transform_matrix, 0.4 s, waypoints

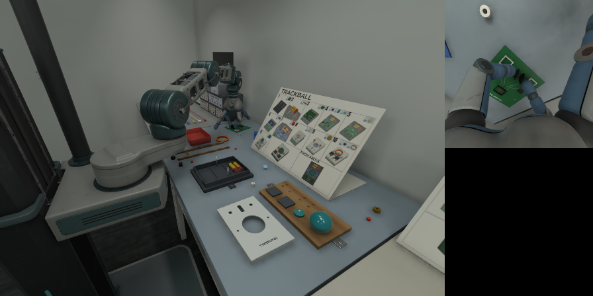R 635 396 828, 0 1 -100, -20 98 1, 23, tips 0 -22 156, 123 0 139, 0 21 156, -123 0 139. Base. Camera 119 -572 1224, 37 81 -45, 90 -43 -2
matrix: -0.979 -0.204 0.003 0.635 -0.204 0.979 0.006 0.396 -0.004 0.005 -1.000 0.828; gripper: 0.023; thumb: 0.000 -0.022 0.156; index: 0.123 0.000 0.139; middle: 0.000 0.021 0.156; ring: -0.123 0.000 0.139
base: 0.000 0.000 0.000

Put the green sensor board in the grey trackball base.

matrix: -0.979 -0.204 0.003 0.635 -0.204 0.979 0.007 0.397 -0.004 0.006 -1.000 0.824; gripper: 0.026; thumb: 0.000 -0.021 0.157; index: 0.124 0.000 0.138; middle: 0.000 0.021 0.157; ring: -0.124 0.000 0.138
